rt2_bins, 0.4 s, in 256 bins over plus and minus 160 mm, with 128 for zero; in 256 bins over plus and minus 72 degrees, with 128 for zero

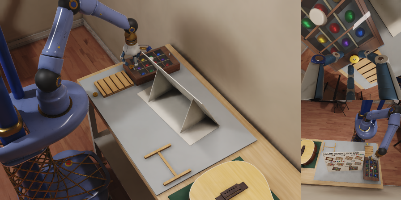R 534 82 87, 1 1 -100, -95 -32 -1, 43, tips 0 -29 146, 26 15 147, -26 15 146. Base. Camera -215 -1237 1441, 37 57 -73, 84 -55 0

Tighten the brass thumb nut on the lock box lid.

0 125 129 132 128 129 128 182 128 128 128 127 127 128 129 128 128 128 128 128
